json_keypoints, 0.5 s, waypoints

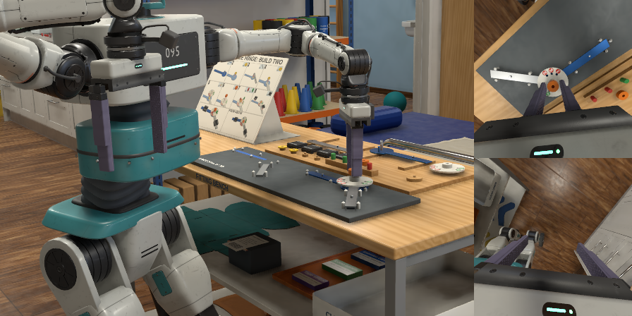R 303 -319 240, 0 0 -100, 0 -100 0, 128. L 412 350 62, 0 0 -100, -61 80 0, 36. Base. Camera 1107 -1222 522, -53 81 -24, 84 54 -4
{"right": {"points": [303.2, -319.0, 359.7, 303.5, -245.1, 239.7, 303.2, -393.1, 239.8]}, "left": {"points": [412.4, 349.9, 182.0, 395.5, 371.9, 62.0, 429.2, 327.6, 62.0]}, "base": [0.0, 0.0, 0.000]}

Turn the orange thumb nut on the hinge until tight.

{"right": {"points": [303.1, -319.1, 359.3, 303.4, -245.0, 239.3, 303.1, -393.0, 239.3]}, "left": {"points": [412.3, 349.4, 181.9, 385.6, 342.3, 61.8, 439.5, 356.6, 62.0]}}
